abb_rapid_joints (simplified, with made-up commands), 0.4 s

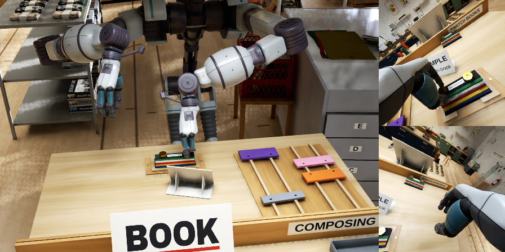R joints 95 68 -56 116 -123 94 -116, 691 -403 275, 1 0 -100, 90 -44 1, 42, tips 21 27 154, 34 89 155, 9 89 155. L joints 119 14 -110 103 54 -71 97, 703 -145 72, 0 0 -100, -100 5 0, 13, tips 22 -35 153, 24 -81 154, 9 -55 87. Torso joints 486. Base. Camera 2137 -360 1022, -85 14 -50, 17 99 -2
T_ROB_R: MoveAbsJ [95.3,68.4,-56.1,115.6,-123.1,94.2,-115.7], v10, fine, tool0;
T_ROB_R: g_MoveTo 42.1;
T_ROB_R: Set_thumb [21.2,26.8,153.5];
T_ROB_R: Set_index [34.1,89.2,155.0];
T_ROB_R: Set_middle [9.3,89.5,154.5];
T_ROB_L: MoveAbsJ [118.8,14.5,-109.5,102.5,53.6,-71.2,96.7], v10, fine, tool0;
T_ROB_L: g_MoveTo 12.9;
T_ROB_L: Set_thumb [21.6,-35.0,153.0];
T_ROB_L: Set_index [24.3,-81.2,154.2];
T_ROB_L: Set_middle [8.8,-55.3,87.1];
Set_torso [485.8];
Set_base [0.0,0.0,0.0];

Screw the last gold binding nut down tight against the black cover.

T_ROB_R: g_MoveTo 42.2;
T_ROB_R: Set_thumb [21.4,26.7,153.5];
T_ROB_R: Set_middle [9.2,89.5,154.5];
T_ROB_L: g_MoveTo 0.0;
T_ROB_L: Set_thumb [20.0,-52.5,148.8];
T_ROB_L: Set_index [26.1,-63.9,150.0];
T_ROB_L: Set_middle [8.7,-55.3,86.8];
Set_base [0.0,0.1,0.0];
